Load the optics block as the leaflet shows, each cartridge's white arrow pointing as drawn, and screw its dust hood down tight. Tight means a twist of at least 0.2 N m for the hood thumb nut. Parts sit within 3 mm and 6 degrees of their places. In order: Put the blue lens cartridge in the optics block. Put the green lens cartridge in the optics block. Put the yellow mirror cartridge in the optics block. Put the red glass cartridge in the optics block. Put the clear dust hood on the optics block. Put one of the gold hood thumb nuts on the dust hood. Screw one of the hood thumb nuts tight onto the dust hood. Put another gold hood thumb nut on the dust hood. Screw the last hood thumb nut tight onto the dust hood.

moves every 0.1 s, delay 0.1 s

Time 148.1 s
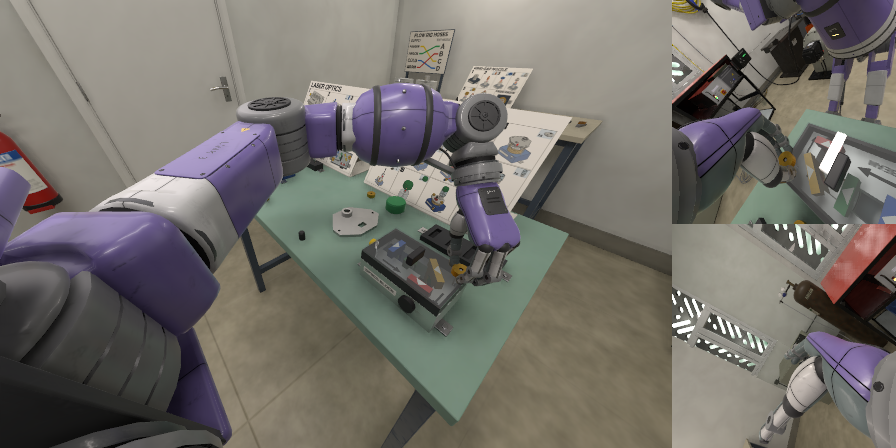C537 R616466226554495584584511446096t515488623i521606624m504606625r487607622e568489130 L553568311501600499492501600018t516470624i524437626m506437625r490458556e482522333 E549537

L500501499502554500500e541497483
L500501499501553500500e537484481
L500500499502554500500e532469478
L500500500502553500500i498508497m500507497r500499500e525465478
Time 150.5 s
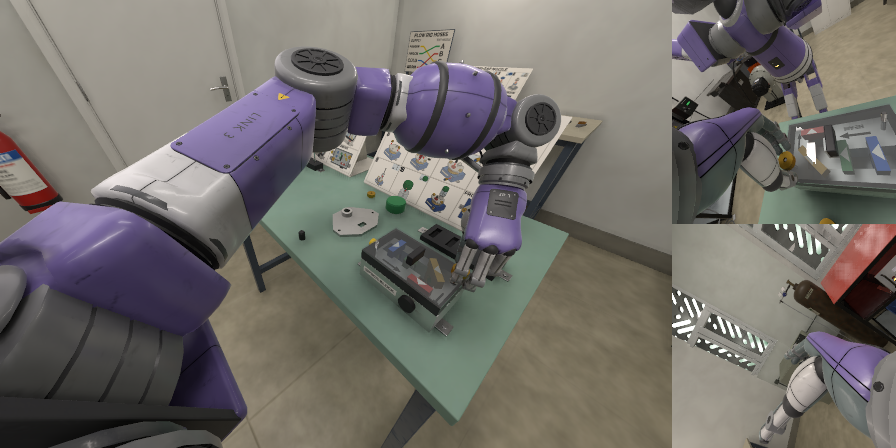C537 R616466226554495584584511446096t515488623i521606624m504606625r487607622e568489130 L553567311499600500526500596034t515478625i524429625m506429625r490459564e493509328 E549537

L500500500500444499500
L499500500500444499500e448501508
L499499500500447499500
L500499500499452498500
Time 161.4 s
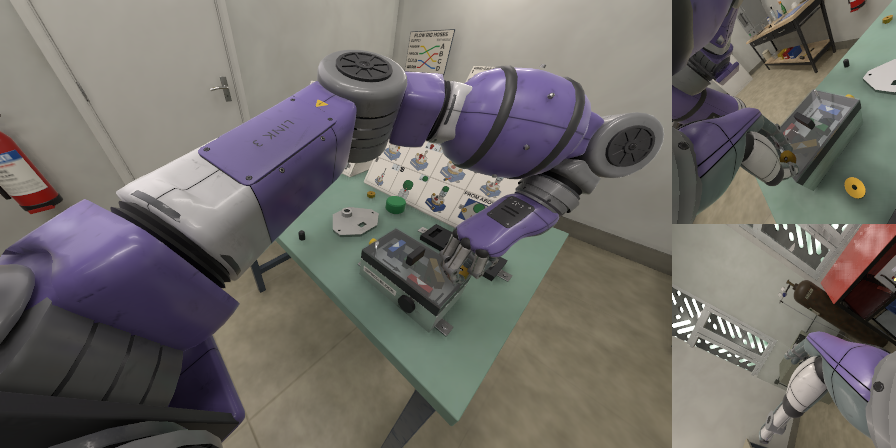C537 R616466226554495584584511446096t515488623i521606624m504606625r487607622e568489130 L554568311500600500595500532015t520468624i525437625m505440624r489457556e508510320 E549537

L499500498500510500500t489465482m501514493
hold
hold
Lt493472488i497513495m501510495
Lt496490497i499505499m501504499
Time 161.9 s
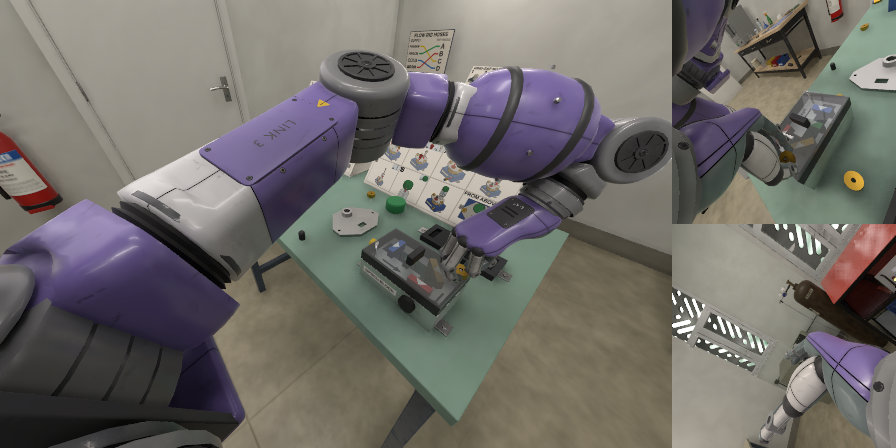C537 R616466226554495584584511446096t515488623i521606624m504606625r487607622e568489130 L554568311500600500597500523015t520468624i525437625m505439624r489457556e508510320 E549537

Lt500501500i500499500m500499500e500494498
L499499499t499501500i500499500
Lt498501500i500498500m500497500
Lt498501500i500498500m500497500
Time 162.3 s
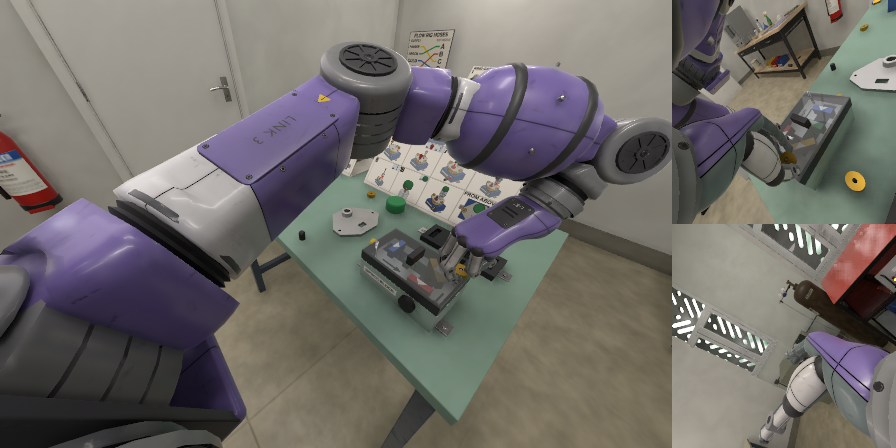C537 R616466226554495584584511446096t515488623i521606624m504606625r487607622e568489130 L553568311500600500598500522020t522471625i526435625m505438625r489457556e508508319 E549537

Lt497505499i500495500m500494500r500501502
Lt495511499i499490500m500489500r500501505
Lt494511499i499492500m501491501r501503506
Lt496506500i499496500r501502506
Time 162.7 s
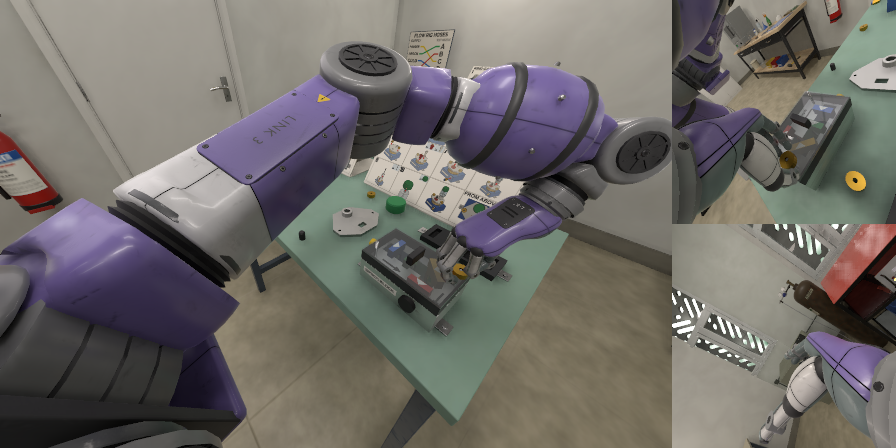C537 R616466226554495584584511446096t515488623i521606624m504606625r487607622e568489130 L553568310500600500598500522035t518478624i525428626m505429625r489458559e508508320 E549537

Lt498501501i499499500r500501505
Li499500500m501499500
Lr500500502
Lt500499500
L500498500e501495498
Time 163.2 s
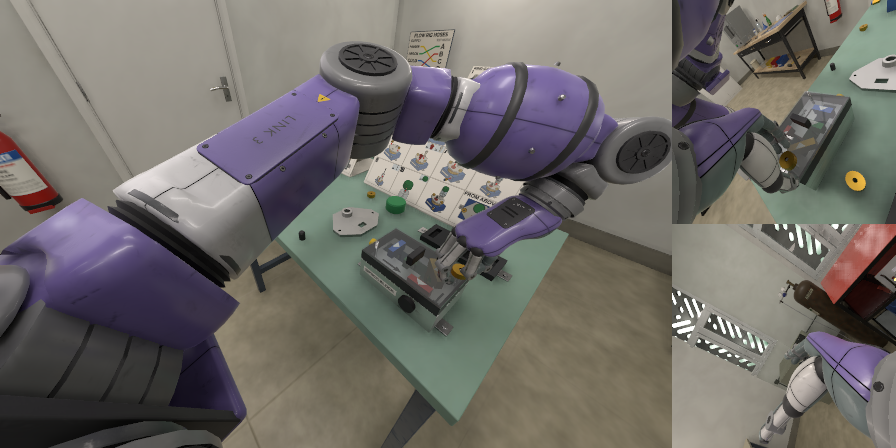C537 R616466226554495584584511446096t515488623i521606624m504606625r487607622e568489130 L553568310500600500598500522041t515482625i524426625m506426625r490460565e508508320 E549537

L499488501500498500500e498488497
L495478503500494500500
L485478512500479500500
L475484522500464500500e465495519
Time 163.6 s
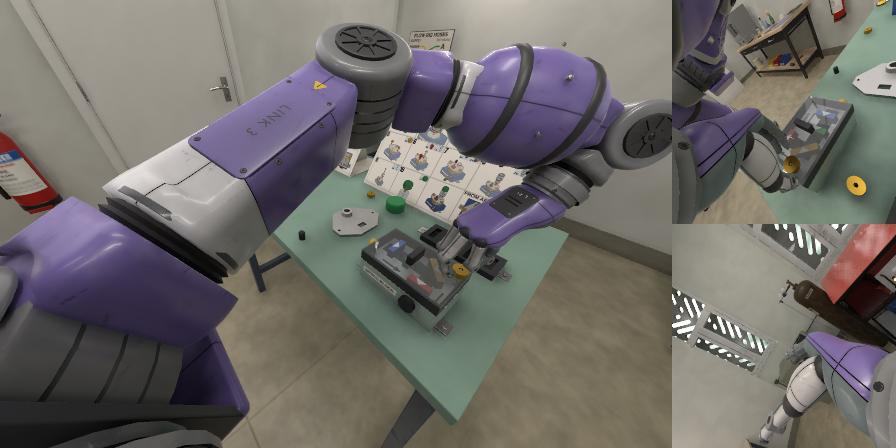C537 R616466226554495584584511446096t515488623i521606624m504606625r487607622e568489130 L552562311500600500597500526041t515481625i524426625m506425625r490460566e507504319 E549537

L468491528500454500500e453497523
L466497529499451500500e445505524
L465500529499450500500e440510522
L465500529500451501500e438508515
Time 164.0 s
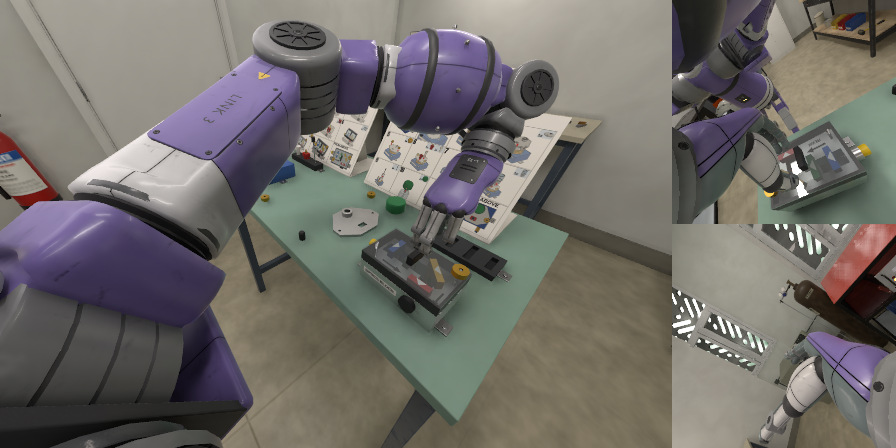C537 R616466226554495584584511446096t515488623i521606624m504606625r487607622e568489130 L540558322501600500562499579041t515481625i524426625m506425625r490460566e487504328 E549537

L465500529500449501500e435513511
L466500529500450500500e433521506
L465500529500450500500e432522499
L464500529500449500500e433521492
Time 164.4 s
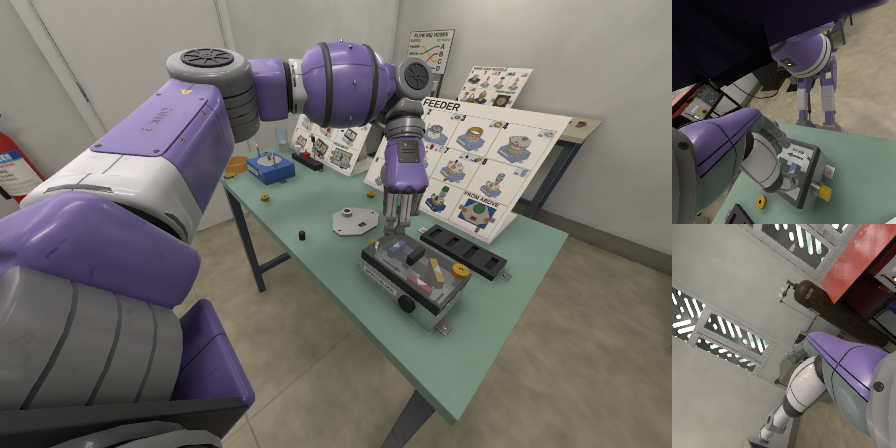C537 R616466226554495584584511447096t515488623i521606624m504606625r487607622e568489130 L525558334500600501491499600041t515481625i524426625m506425625r490460566e459510333 E549537

L466500528500450500500e439523487
L466500529500450500500e443525482
L465500529500450500500e448525480
L465500529500450500500
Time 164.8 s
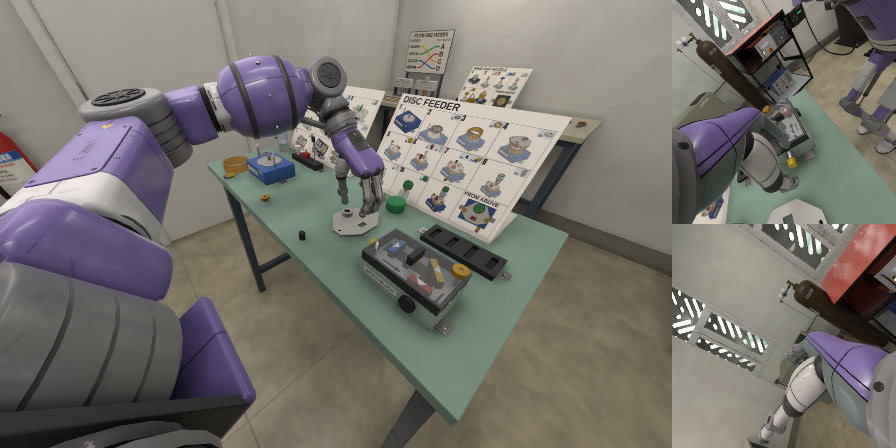C537 R616466226554495584584511446096t515488623i521606624m504606625r487607622e568489130 L509558347499600500424499565041t515481625i524426625m506425625r490460566e432520328 E549537

L465500529500450500500
L466499529500450499500
L465499529500449500500
L466500528500451500500
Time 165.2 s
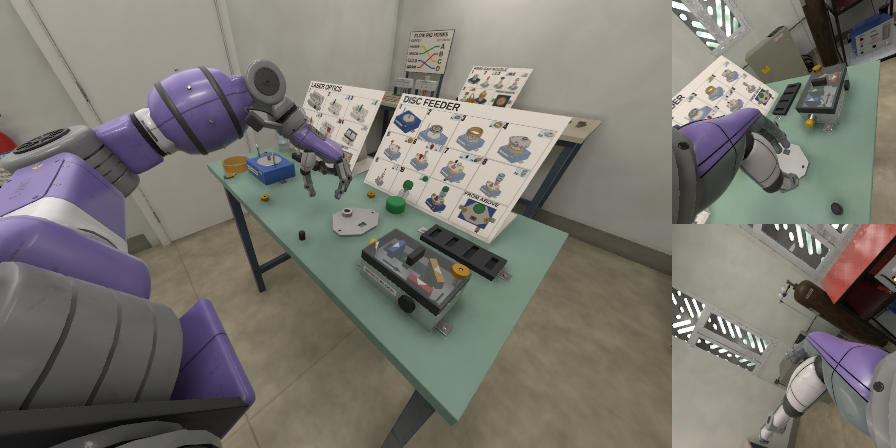C537 R616466226554495584584511446096t515488623i521606624m504606625r487607622e568489130 L494558360500600500400500493041t515481625i524426625m506425625r490460566e414530317 E549537

L466500528500450500500e485510484
L467500528500450501500e491507490
L466500529500449501500e496501496
L466500530500449501500e501498501
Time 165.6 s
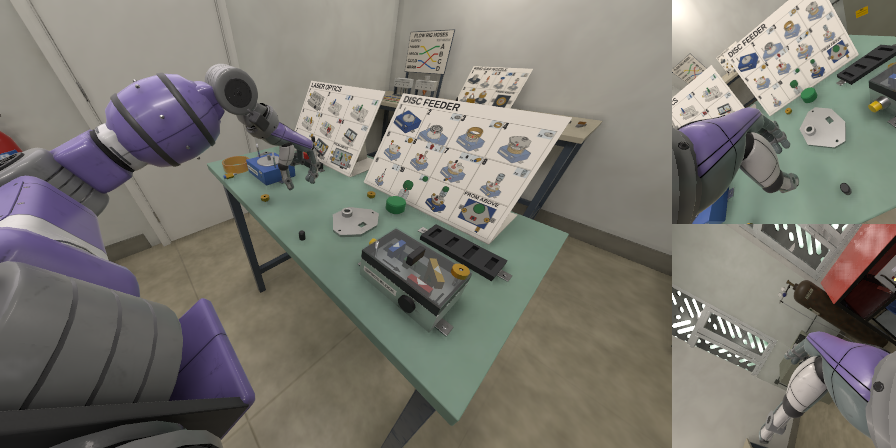C537 R616466226554495584584511446096t515488623i521606624m504606625r487607622e568489130 L478558372500600499432500427041t515481625i524426625m506425625r490460566e408534310 E549537

L465501530500449501500e506495507
L466500529500449501500e511492512
L466501529500449501500
L467501530500449501500
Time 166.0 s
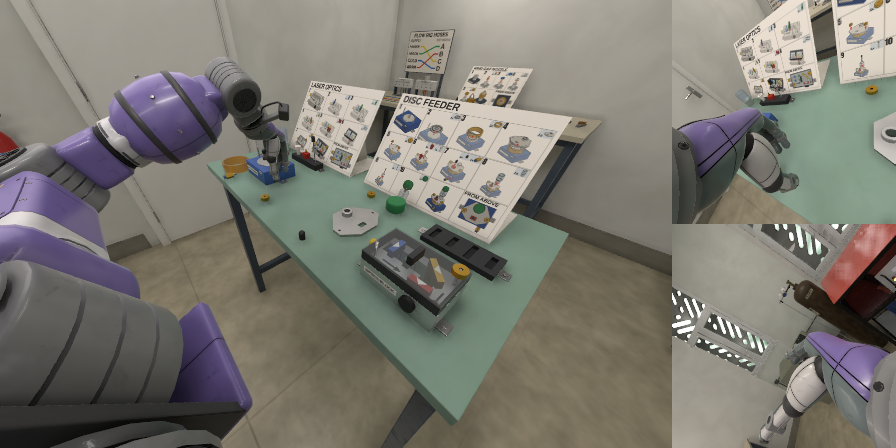C537 R616466226554495584584511446096t515488623i521606624m504606625r487607622e568489130 L465558383501600499492500400041t515481625i524426625m506425625r490460566e409532312 E549537

L468504529500451502500
L471508526500454502500
L480520517500468502500
L491533508500485501500
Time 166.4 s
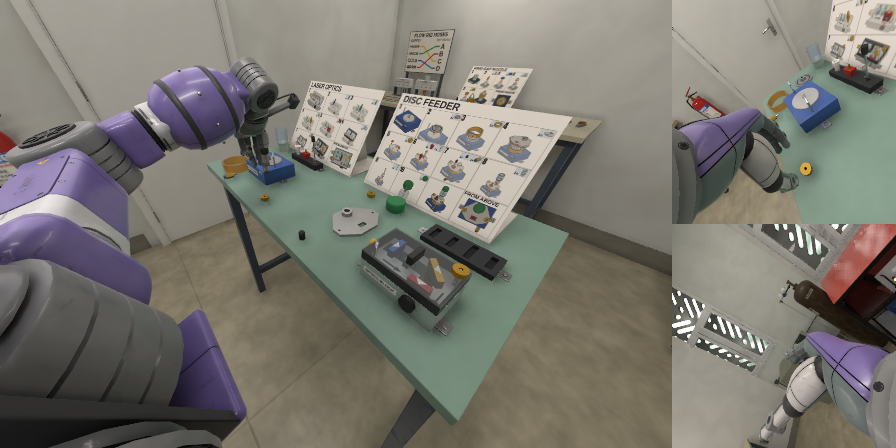C537 R616466226554495584584511446096t515488623i521606624m504606625r487607622e568489130 L448559397501600500568499427041t515481625i524426625m506425625r490460566e419527320 E549537

L497537503500495501500
L500534500
L501526499
L500516500
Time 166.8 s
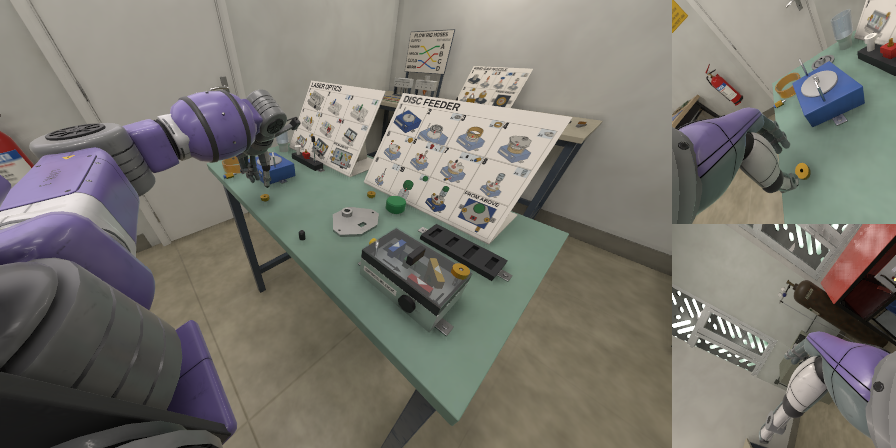C537 R616466226554495584584511446096t515488623i521606624m504606625r487607622e568489130 L446574399500600500578500437041t515481625i524426625m506425625r490460566e421528322 E549537

L500508500
L500503500
hold
hold
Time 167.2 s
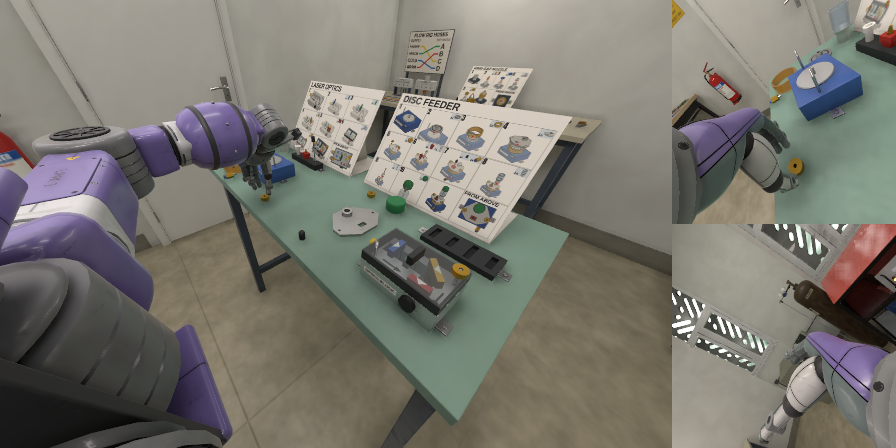C537 R616466226554495584584511446096t515488623i521606624m504606625r487607622e568489130 L446578399500600500578500437041t515481625i524426625m506425625r490460566e421528322 E549537

hold
L501508500499499500500
L501516500
L501517500
L501513500
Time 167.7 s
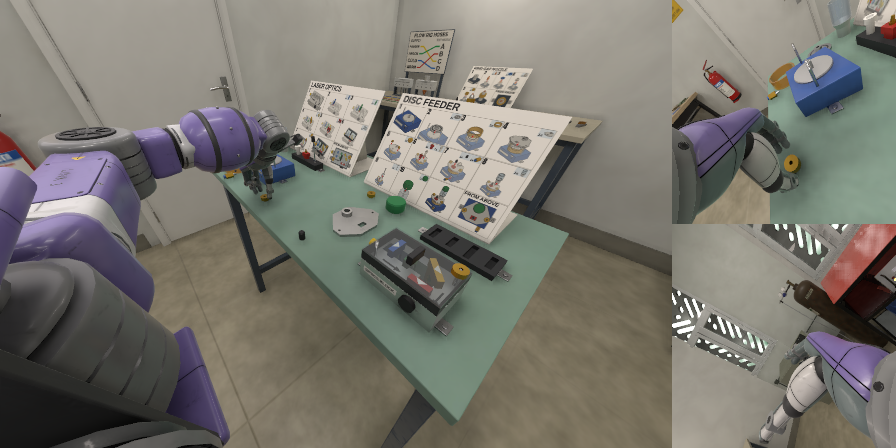C537 R616466226554495584584511446096t515488623i521606624m504606625r487607622e568489130 L446583399500600499578500438041t515481625i524426625m506425625r490460566e421529322 E549537

L500507500
L500503500
hold
hold
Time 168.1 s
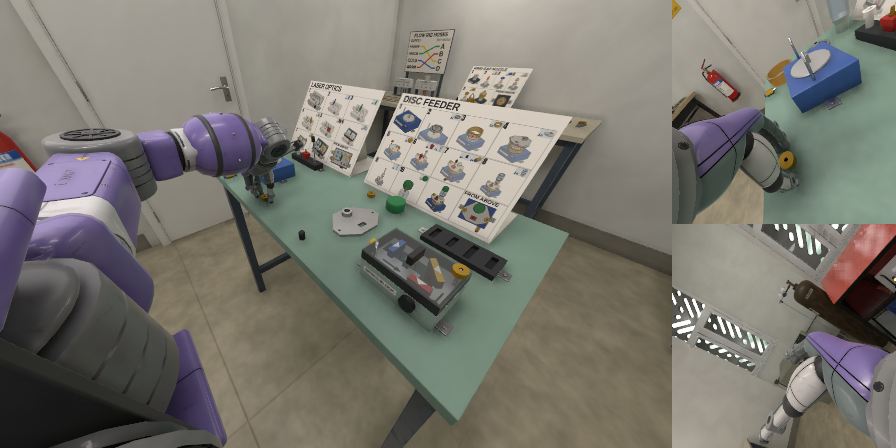C537 R616466226554495584584511446096t515488623i521606624m504606625r487607622e568489130 L446586399500600499578500438041t515481625i524426625m506425625r490460566e422529322 E549537

Lt500496500i500503500m500503500
Lt500494500i500505500m500505500
Li500505500m500505500
Lt500495500i500505500m500505500
Lt500495500i500505500m500505500
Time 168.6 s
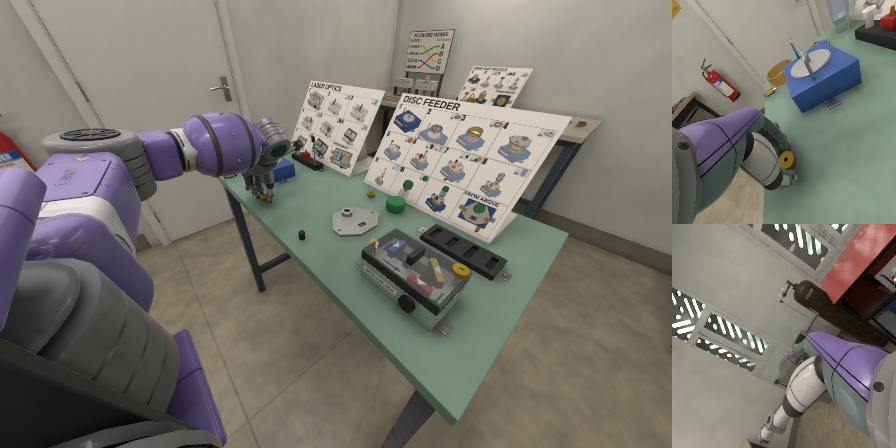C537 R616466226554495584584511446096t515488623i521606624m504606625r487607622e568489130 L446586399500600499578500438030t515475625i524431626m506430625r490460566e422529322 E549537

Lt500495500i500505500m500505500
Lt500495500i500506500m500505500
Lt499500500i500503500m500505500
Li500500499m500503500
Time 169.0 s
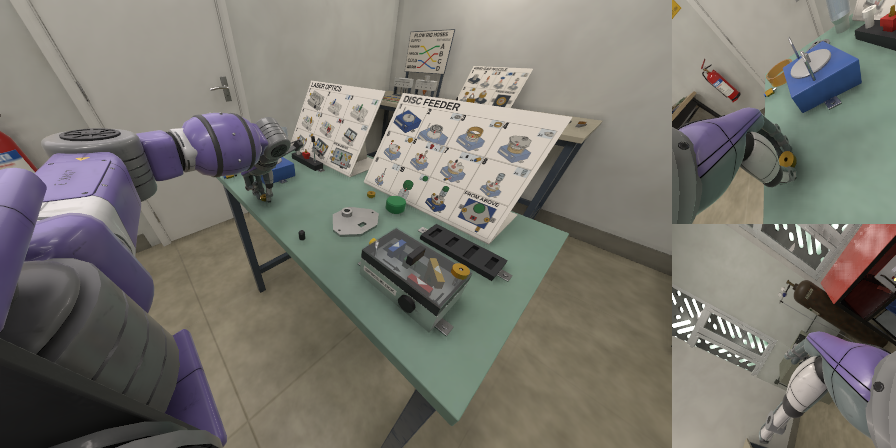C537 R616466226554495584584511446096t515488623i521606624m504606625r487607622e568489130 L446586399500600499578500438021t515472625i524435626m506436626r490460566e422529322 E549537

Lt500492498i499503499m500502499
Lt501485496i499505498m500503498r500499498
Lt502486497i499506499r500500497
Lt502489497m500504498r500500497
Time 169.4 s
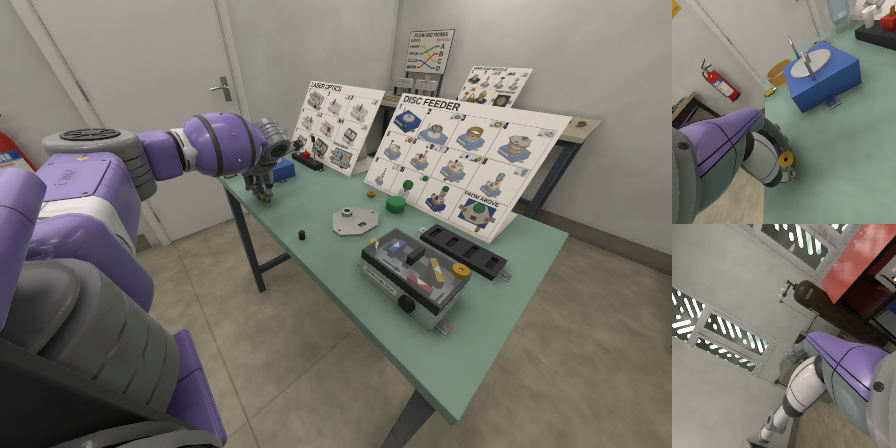C537 R616466226554495584584511446096t515488623i521606624m504606625r487607622e568489130 L446586399500600499578500438020t515471625i524436625m506436626r490460565e422529322 E549537

Li499507498m500505498r500500497
Lr500500497
Lt501489497
Lr500499497
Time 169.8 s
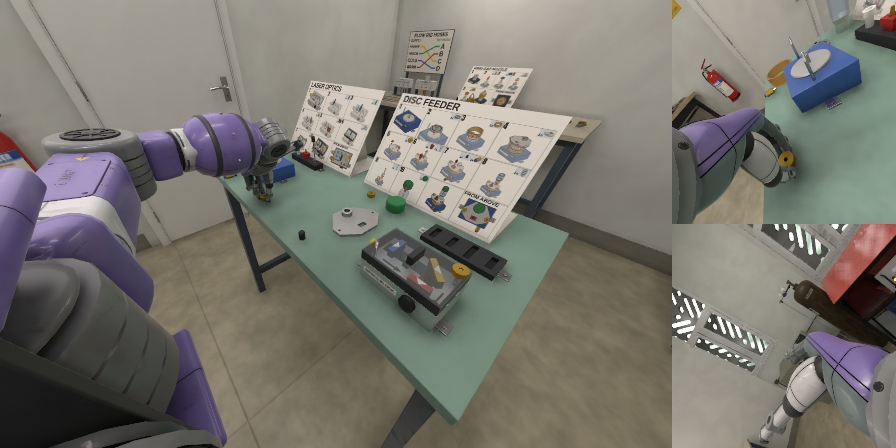C537 R616466226554495584584511446096t515488623i521606624m504606625r487607622e568489130 L446586399500600499578500438019t515470624i524436625m506437625r490460561e422529322 E549537

hold
hold
Lt502489497r500499498
L500499500
L500491500
